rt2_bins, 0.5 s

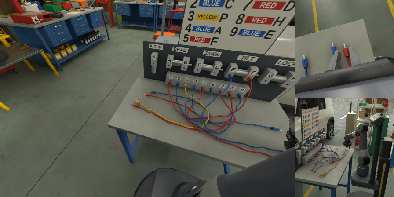R 322 -371 48, 1 -58 -82, -100 -3 1, 27. Base. Camera 17 176 531, 66 20 -73, 29 -96 0

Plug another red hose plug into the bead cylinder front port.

0 129 128 106 128 128 130 193 128 128 128
